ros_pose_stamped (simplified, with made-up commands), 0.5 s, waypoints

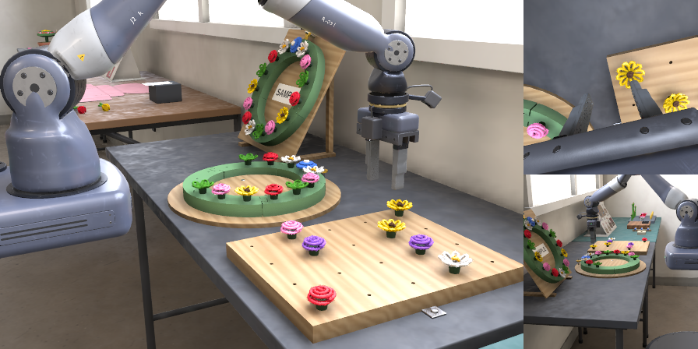R 598 -197 87, 0 0 -100, 8 -100 0, 56. Base. Camera -17 -1006 396, 40 87 -29, 91 -42 -2
pose: {position: {x: 0.5977, y: -0.1965, z: 0.0870}, orientation: {x: 0.999, y: 0.039, z: 0.000, w: 0.000}}
gripper: {position: 0.0562}
base: {forward: 0.0000, left: 0.0000, turn_left: 0.000}

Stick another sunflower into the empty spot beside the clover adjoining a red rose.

pose: {position: {x: 0.6070, y: -0.2292, z: 0.0763}, orientation: {x: 0.999, y: 0.051, z: 0.001, w: 0.003}}
base: {forward: 0.0000, left: -0.0002, turn_left: 0.000}
